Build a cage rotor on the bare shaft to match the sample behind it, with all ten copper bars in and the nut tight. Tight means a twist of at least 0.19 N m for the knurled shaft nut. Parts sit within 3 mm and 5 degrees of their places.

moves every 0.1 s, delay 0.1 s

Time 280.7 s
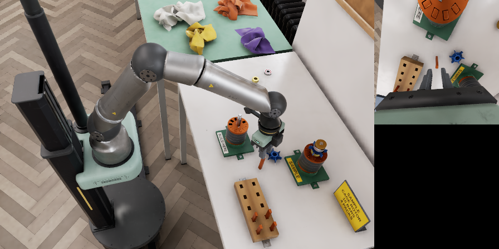C552 R563720389505600494578500563022e476630401

R500507499505509503500
R500505500502504501500
R501503500501502501500
R500503501
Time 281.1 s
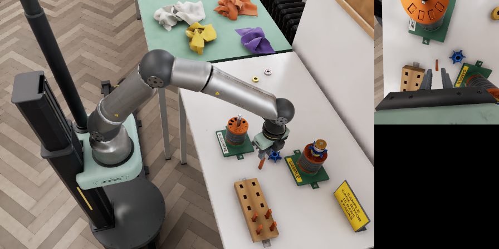C552 R563722389500600500585500553022e479632400

R500503500
R500502500
hold
hold
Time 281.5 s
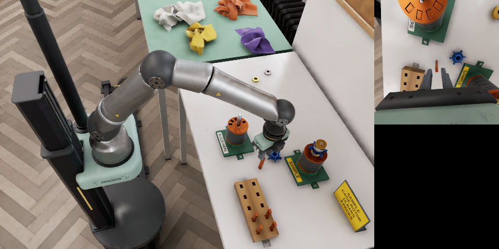C552 R563723389500600500585500552022e479632400

R500503500
R500506500
R501509500
R500510500
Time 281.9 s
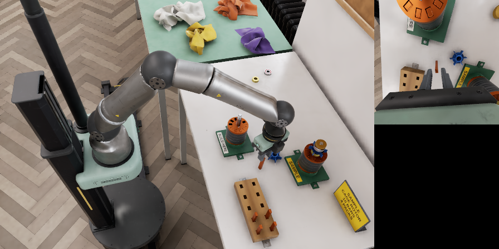C552 R563725389500600500585500552022e480633399

R500506500
hold
R500500500500500499478
hold
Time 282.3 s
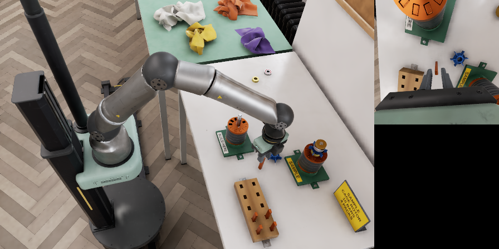C552 R563727389500600500585500552014e480633399

hold
hold
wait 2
R500495500
R500489500
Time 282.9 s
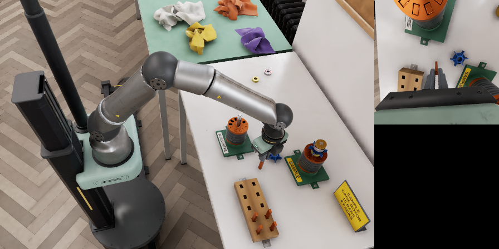C552 R563727389500600500585499552007e480633399

R499476501500499500500
R496463505500496500500
R487455514500488500500
R478453524500479501500
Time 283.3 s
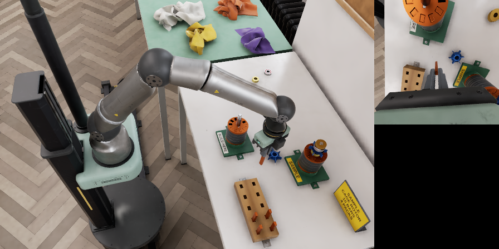C552 R563717390501600500584499555007e477630401

R469453533500471501500
R463453539500465500500
R463452540500465500500
R466454537500468501500
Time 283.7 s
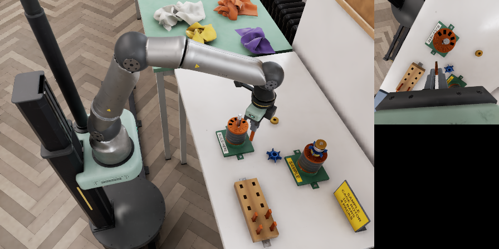C552 R548693406501600500548499587007e456619408

R473466530500474501500
R479482522500480501500
R487507514500488501500
R493527508500493500500
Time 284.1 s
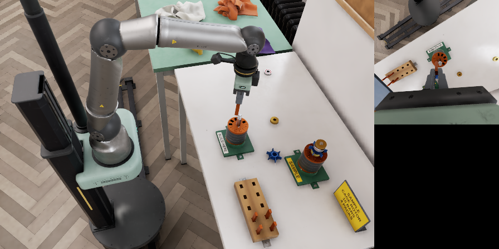C552 R537682418500600500515500599007e447616411

R497534504
R499531501
R500520500
R500510500
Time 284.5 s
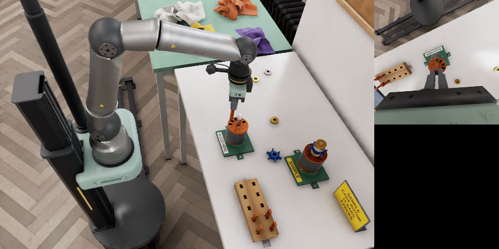C552 R536694420500600500511500599007e448616411

R500505500
R501503500
R500502500
hold
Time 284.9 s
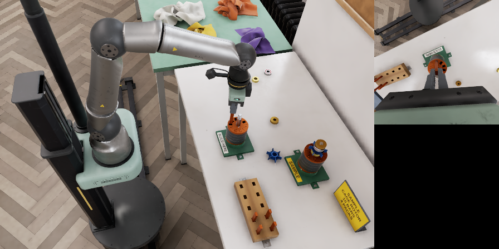C552 R536697420500600500511500599007e448616411

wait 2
R500500500
R500502500
R500504500
R500505500
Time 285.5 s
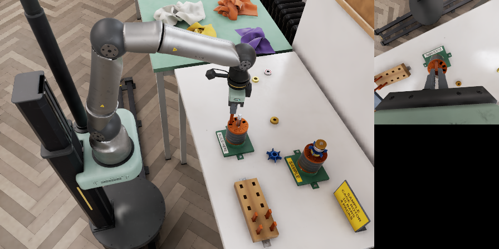C552 R536698420500600500511500599007e449617411

R500505500
R500505500
R500503500
hold
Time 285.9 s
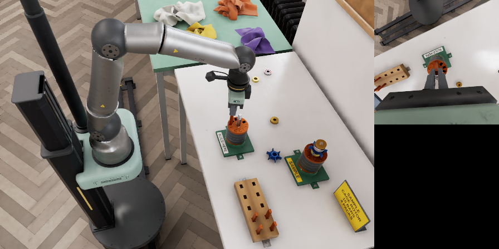C552 R536700420500600500511500599007e449617411

hold
R500507500
R500514500
R500518500
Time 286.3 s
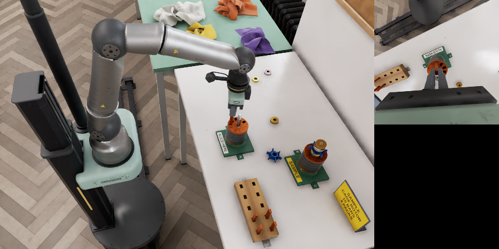C552 R536703420500600500511500599007e450617411

R500518500
R500519500
R500519500e507503495
R500516500
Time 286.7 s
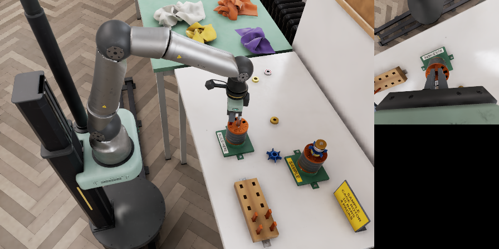C552 R536711420500600500511500599007e453618410

R500512500
R500507500
R500504500500500500515
hold
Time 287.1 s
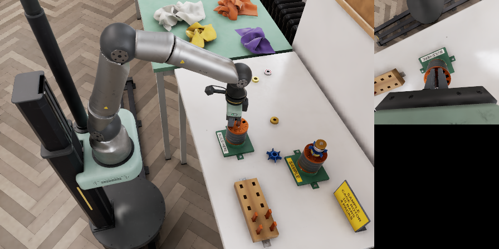C552 R536716420500600500511500599007e455619409

hold
hold
hold
hold
R500495500
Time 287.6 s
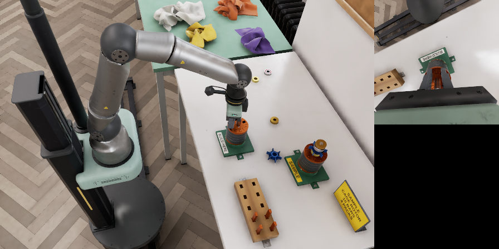C552 R536716420500600500511500599022e455619409

R500488500
R500476500
R500467499
R500469497500501500500
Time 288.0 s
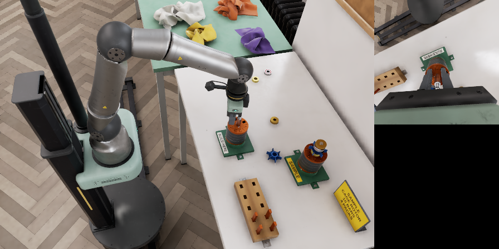C552 R536708420500600500511500599022e452618410

R502478493500503500500
R507489481500508500500
R510497468500515500500
R515500454500521501500
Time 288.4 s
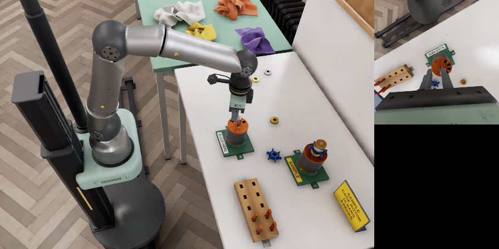C552 R538700411501600500524500597022e451617409

R518500445500525500500
R519501440500527500500
R518501440500528500500
R519501439500528500500
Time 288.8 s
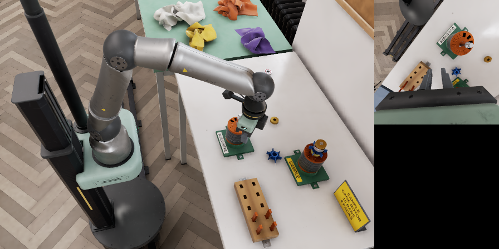C552 R545700389500600500555500583022e457620404

R519501439500528500500
R519503439500528500500e525518475
R519508440499527500500
R518520443499525499500
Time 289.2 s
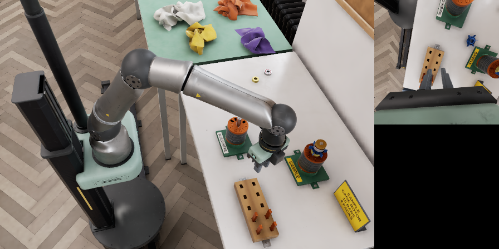C552 R554702359499600500588500548022e471629391

R516533451500523499500
R512540462500518500500
R508539475499511500500
R504527489499505499500
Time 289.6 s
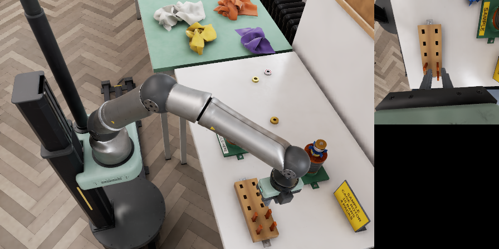C552 R560717341499600500597501522022e482640383

R501515497
R500506500
hold
R500500501
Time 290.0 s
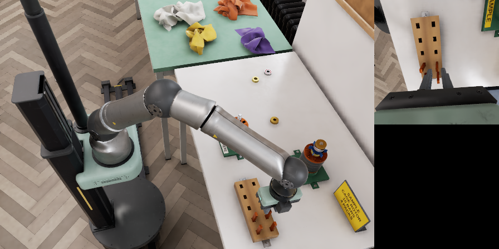C552 R560721340500600500598500521022e482641382

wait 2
R500500500
hold
R501503501
R501506501
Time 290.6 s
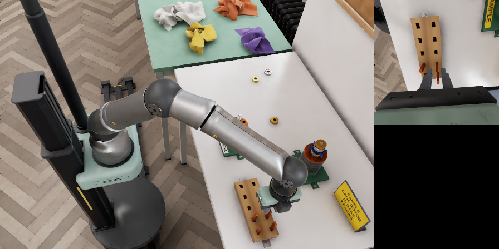C552 R560721341500600500598500521022e482641382

R501509501
R501510500
hold
R500502500
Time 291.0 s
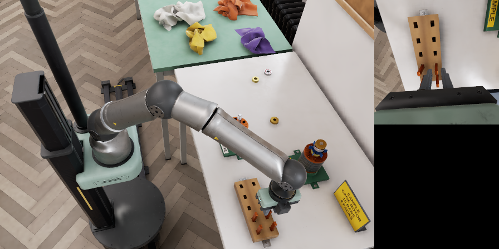C552 R560725341500600500598500521022e483642382

R499500500500500500478
hold
hold
hold
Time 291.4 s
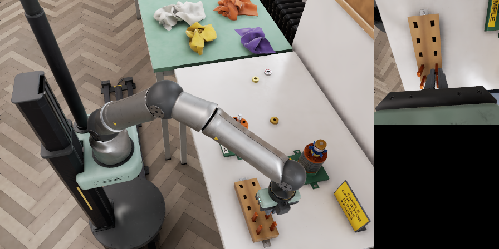C552 R560725341500600500598500521007e483642382

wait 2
R500496500
R500490500
R500477501
R500465502
R498458509500498500500
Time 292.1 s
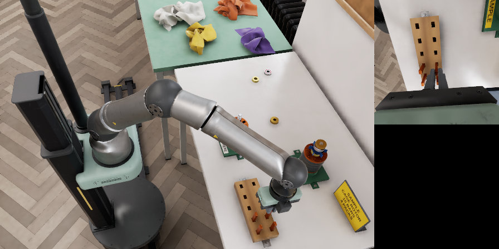C552 R560718341500600500598500521007e482640383

R495456519500496500500
R490455534500493500500
R487455546500490501500
R485454554500488501500
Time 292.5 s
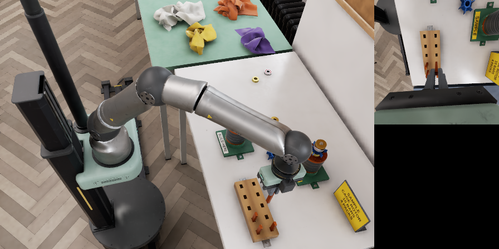C552 R557699352501600500596499529007e473631391

R483456557500487500500
R482461559500487500500
R483469559501487501500
R484482558501487501500
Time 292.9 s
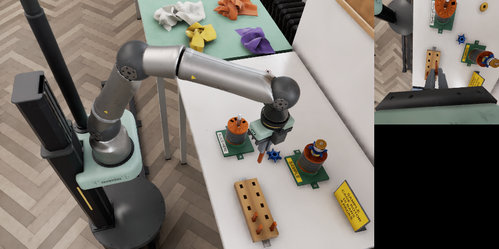C552 R550681378501600499588500547007e461622403

R484492558500487500500
R484498557500488500500
R485499555501488501500
R486500550501489501500
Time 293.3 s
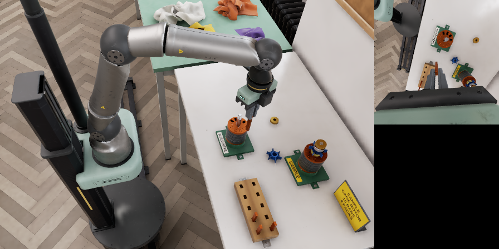C552 R543677403500600500578500563007e452618410

R488501542500491500500
R491506533500493500500
R493513524500495500500
R496525515500497500500
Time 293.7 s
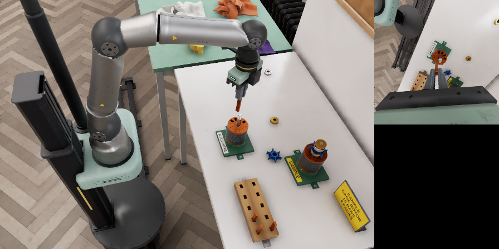C552 R539679420500600500569500573007e448617413

R498533508501498500500
R500534503
R500529500500500500500e505501496
R500518500
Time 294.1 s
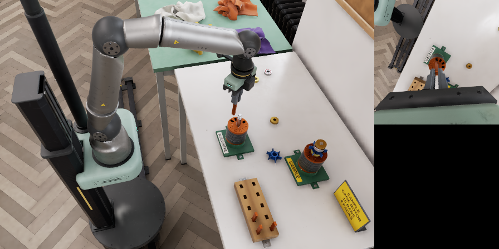C552 R538693423500600500567500574007e450617413

R500509499
R500504500
R500503500
hold
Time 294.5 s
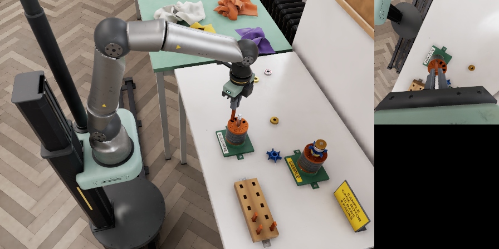C552 R538697423500600500567500574007e450617412

hold
hold
R500501500
R500503500
R500504500
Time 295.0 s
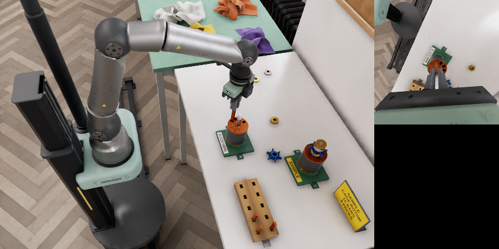C552 R538698423500600500567500574007e451617412

R499505500
R499505501
R500504501
R501503500
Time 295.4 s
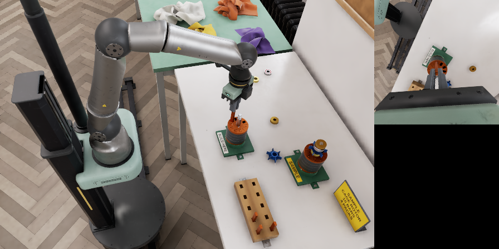C552 R538700424500600500567500574007e451617412

R500502500
hold
hold
hold
R500507500
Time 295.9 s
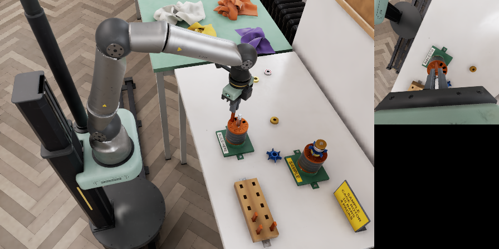C552 R538700424500600500567500574007e451617412

R500514500
R500518500
R500518500
R500519500
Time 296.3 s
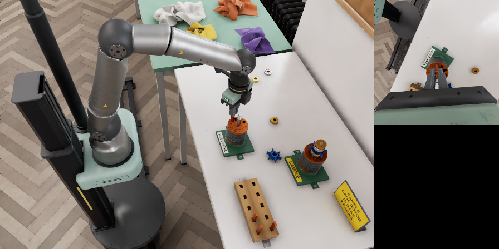C552 R538708424500600500567500574007e453618412

R500518500
R500516500
R500513500
R500507500
